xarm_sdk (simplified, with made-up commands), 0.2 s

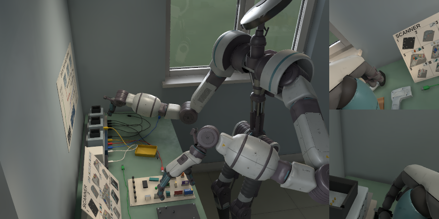R 546 -786 832, 32 -21 -92, -42 -91 6, 0, tips 26 44 134, 28 71 135, 9 56 78. L 604 273 1053, 0 0 -100, -100 0 0, 119, tips 21 14 152, 30 -130 154, 6 -130 154. Base. Camera 1069 1058 1911, -40 -78 -49, -89 46 1
right.set_servo_cartesian([546.4, -786.0, 831.7, 176.5, -22.3, -23.6])
right.set_gripper_position(0)
right.move_thumb(25.8, 44.3, 133.7)
right.move_index(27.6, 71.2, 135.4)
right.move_middle(8.7, 55.9, 78.3)
left.set_servo_cartesian([604.3, 273.2, 1052.6, 180.0, 0.0, -90.0])
left.set_gripper_position(850)
left.move_thumb(21.4, 13.5, 151.9)
left.move_index(29.9, -129.6, 153.6)
left.move_middle(5.8, -130.1, 154.5)
base.move(0.0, 0.0, 0.0)

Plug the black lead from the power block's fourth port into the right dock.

right.set_servo_cartesian([555.8, -787.4, 837.8, 174.5, -23.1, -14.4])
right.set_gripper_position(2)
right.move_thumb(27.1, 52.6, 130.0)
right.move_index(29.0, 62.6, 130.6)
right.move_middle(8.7, 55.9, 78.4)
left.set_servo_cartesian([604.2, 273.3, 1052.3, 180.0, 0.0, -90.0])
left.move_thumb(21.3, 13.5, 151.9)
base.move(0.1, 0.1, 0.0)
